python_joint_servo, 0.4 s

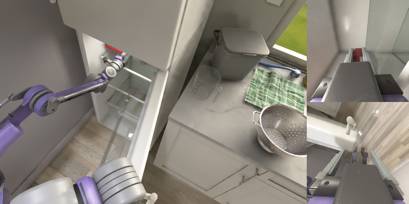R joints -28 27 59 -4 82 29, 471 74 1107, 0 0 -100, 0 -100 0, 80. L joints 55 73 115 66 -10 -141, 446 973 856, 45 89 -1, 10 -6 -99, 26. Torso joints 249. Camera 488 1 1685, 10 58 -81, 99 -1 11
right.servo_j([-0.493, 0.475, 1.030, -0.078, 1.426, 0.499])
right.gripper.move(0.080)
left.servo_j([0.954, 1.277, 2.007, 1.144, -0.166, -2.462])
left.gripper.move(0.026)
torso.move(0.249)

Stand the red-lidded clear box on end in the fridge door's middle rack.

left.servo_j([0.979, 1.185, 1.964, 1.105, -0.135, -2.128])
left.gripper.move(0.023)
